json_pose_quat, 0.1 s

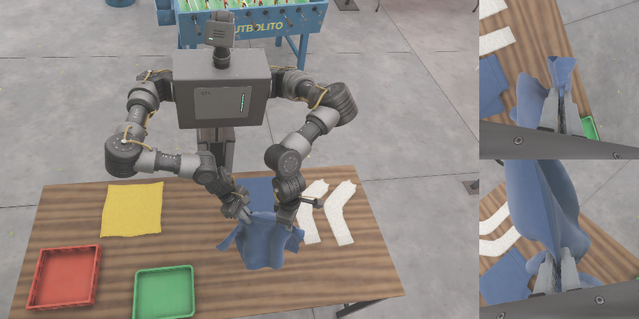R 544 60 1225, 34 52 -79, 84 -54 0, 7. L 618 177 1308, 21 17 -96, 84 -53 9, 5. Base. Camera 978 -105 2239, -56 13 -82, 12 99 8
{"right": {"position": [0.544, 0.060, 1.225], "rotation": [0.156, -0.829, -0.454, -0.288], "gripper": 0.007}, "left": {"position": [0.618, 0.177, 1.308], "rotation": [0.024, -0.865, -0.483, -0.135], "gripper": 0.005}, "base": [0.000, 0.000, 0.000]}

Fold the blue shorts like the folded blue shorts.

{"right": {"position": [0.548, 0.068, 1.211], "rotation": [0.181, -0.811, -0.448, -0.330], "gripper": 0.005}, "left": {"position": [0.617, 0.177, 1.309], "gripper": 0.002}}
